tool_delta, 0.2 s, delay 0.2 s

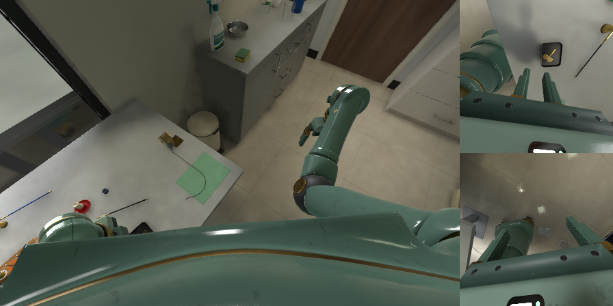R 329 567 370, 0 100 0, 100 0 8, 110. L -294 571 23, 0 100 -1, -51 1 86, 25. Base. Camera 728, 0 87 49, 100 0 0

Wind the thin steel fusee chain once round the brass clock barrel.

R500500500 L500500500500500500500 B553455412
